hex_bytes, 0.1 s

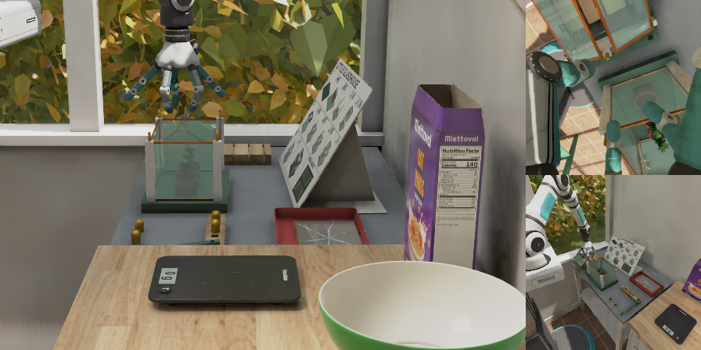R -199 422 2045, 0 100 -1, 25 -1 -97, 70, tips 0 -43 147, 113 -36 129, 25 35 146, -25 34 147, -113 -36 129. Base. Camera 594, 0 28 96, 100 -1 0

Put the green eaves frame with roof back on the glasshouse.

81C7C18648028048DA8DC800800800800800800800800800800800800800800800800800800
